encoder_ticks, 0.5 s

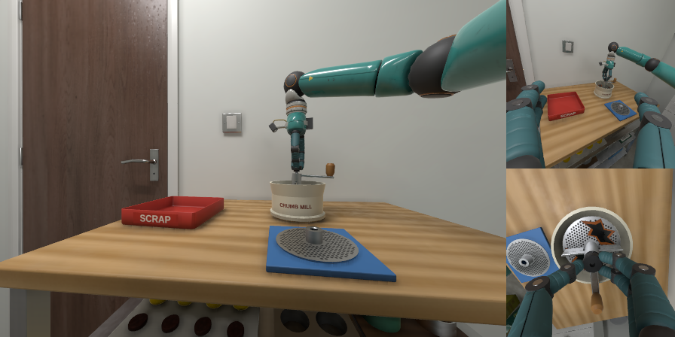R joints 112 77 -67 75 -82 104 -110, 576 -366 151, 0 -1 -100, 71 -70 0, 20, tips 0 -18 144, 12 20 146, -12 19 146. L joints 46 58 29 131 -76 61 -90, 441 179 318, 48 -87 -7, -87 -49 8, 126, tips 0 75 145, 12 -74 147, -12 -74 147. Torso joints 393. Base. Head -25 0. Camera 179 -39 141, 91 -42 0, -42 -91 0
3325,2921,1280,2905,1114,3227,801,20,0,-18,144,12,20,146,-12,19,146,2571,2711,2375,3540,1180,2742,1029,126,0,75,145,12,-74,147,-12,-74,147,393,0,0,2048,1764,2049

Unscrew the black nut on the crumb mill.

3326,2918,1290,2900,1114,3238,680,5,0,-1,137,12,5,141,-12,5,141,2568,2710,2378,3540,1182,2744,1028,126,0,75,145,12,-74,147,-12,-74,147,393,0,0,2048,1764,2048
